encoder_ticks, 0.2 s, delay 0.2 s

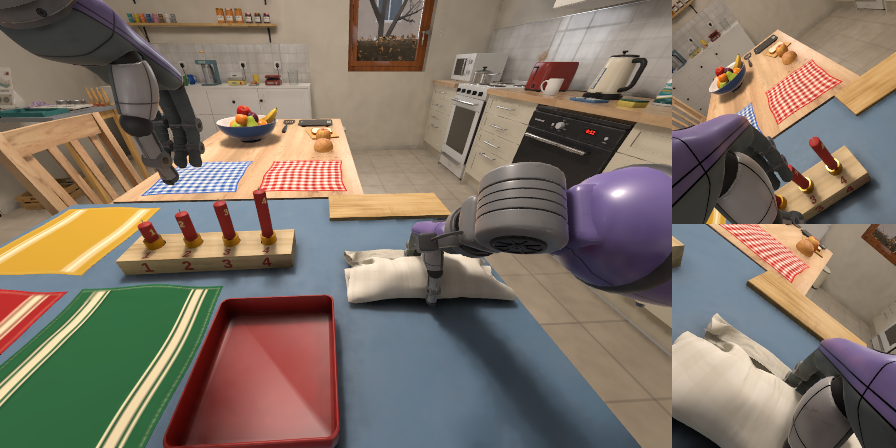R joints 127 60 -84 130 -123 81 -110, 519 -169 25, 0 -1 -100, 100 3 0, 81, tips 16 -7 124, 21 95 127, 4 84 126, -13 85 121. L joints 155 50 -72 117 87 -102 65, 495 158 243, 0 0 -100, -100 -1 0, 30, tips 15 -24 124, 21 -69 125, 4 -70 125, -13 -70 122. Torso joints 199. Base. Camera 235 -4 335, 82 -4 -57, -5 -100 0
3498,2729,1088,3532,644,2964,801,81,16,-7,124,21,95,127,4,84,126,-13,85,121,3807,2622,1231,3377,3035,891,2792,30,15,-24,124,21,-69,125,4,-70,125,-13,-70,122,199,0,0,2048

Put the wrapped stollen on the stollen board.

3501,2729,1090,3532,647,2966,800,65,16,11,127,21,95,127,4,74,125,-13,85,121,3807,2621,1230,3377,3035,892,2791,31,15,-24,124,21,-70,126,4,-70,125,-13,-70,122,199,0,0,2048
